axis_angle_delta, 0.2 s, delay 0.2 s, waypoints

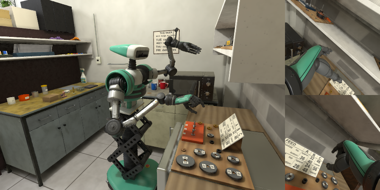R 550 -196 1074, 76 1 -65, 65 -1 76, 27, tips 15 18 124, 15 76 126, 6 43 74, -10 40 66, -21 39 59. L 469 210 1399, 73 -55 -41, -59 -81 4, 96, tips 15 12 123, 21 -106 124, 4 -106 125, -13 -107 122, -28 -104 102. Base. Camera 593 -1079 1409, -39 88 -28, 92 40 -3

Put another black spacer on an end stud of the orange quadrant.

right position: 0.0 0.0 0.0; rotation: 0.86 0.31 0.40 0.1; gripper: 3.9; thumb: -0.1 -1.1 0.1; index: 0.2 1.2 0.1; middle: -0.1 0.2 1.8; little: 0.0 0.0 0.0
left position: 0.0 0.0 0.0; rotation: 0.95 -0.30 0.03 0.3
base: 0.0 0.0 0.0
